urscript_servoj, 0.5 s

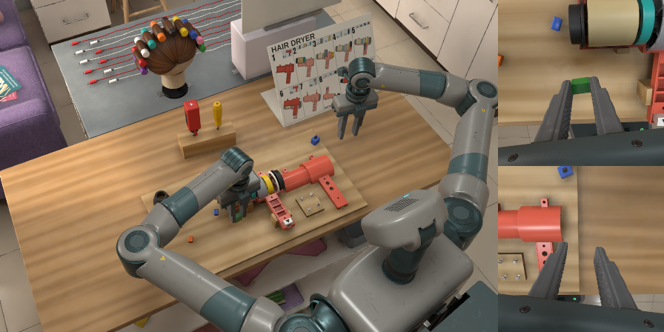R joints 90 63 -80 112 -86 99 -111, 541 -376 178, 0 0 -100, -34 -94 0, 38. L joints 86 24 -88 108 -93 92 -101, 547 56 98, 0 1 -100, -9 -100 -1, 25. Torso joints 663. Base. Camera -149 546 1502, 47 -36 -80, -61 -80 0
servoj([1.5760, 1.0975, -1.4038, 1.9519, -1.5079, 1.7242, -1.9364]) # right
rq_move(179) # right
servoj([1.5060, 0.4249, -1.5385, 1.8892, -1.6315, 1.6007, -1.7669]) # left
rq_move(205) # left
set_torso([0.663])
set_base([0.000, 0.000, 0.0000])

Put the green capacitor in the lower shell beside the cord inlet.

servoj([1.5764, 1.0967, -1.4036, 1.9527, -1.5075, 1.7244, -1.9348]) # right
servoj([1.5190, 0.1607, -1.5294, 1.8626, -1.6143, 1.6202, -1.6292]) # left
rq_move(218) # left
